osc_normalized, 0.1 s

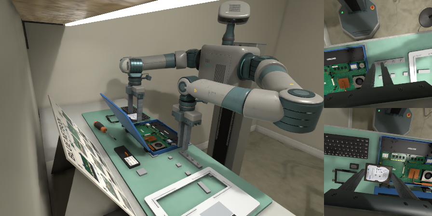R 549 -136 82, 0 0 -100, 2 100 0, 99. L 482 191 52, 0 0 -100, 0 100 0, 20. Base. Camera 954 700 462, -54 -77 -34, -83 55 6

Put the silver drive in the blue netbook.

[-0.008, 0.072, -0.049, -0.004, 0.001, -0.008, -0.40, 0.000, 0.004, -0.001, 0.000, 0.000, 0.000, 0.69, 0.000, 0.000, 0.000]
